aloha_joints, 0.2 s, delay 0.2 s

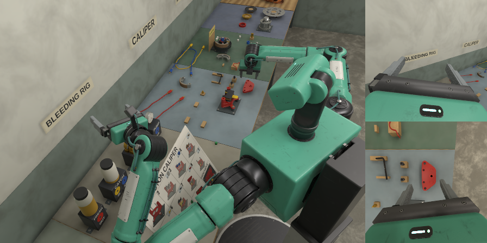R joints 89 60 -93 96 -111 85 87, 647 -437 114, 23 -26 -94, -75 -66 0, 73. L joints 8 74 45 142 57 -76 -150, 444 437 499, 99 9 -7, 7 -97 -22, 110. Torso joints 632. Base. Camera -224 613 1099, 59 -39 -71, -60 -80 -6
[0.144, 1.295, 0.790, 2.472, 1.001, -1.333, -2.613, 1.00, 1.551, 1.046, -1.623, 1.679, -1.943, 1.477, 1.519, 0.66, 0.632, 0.000, 0.000, 0.000]

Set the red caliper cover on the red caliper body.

[0.144, 1.294, 0.791, 2.472, 1.002, -1.333, -2.614, 1.00, 1.482, 1.028, -1.636, 1.604, -1.982, 1.447, 1.630, 0.66, 0.632, 0.000, 0.000, 0.000]
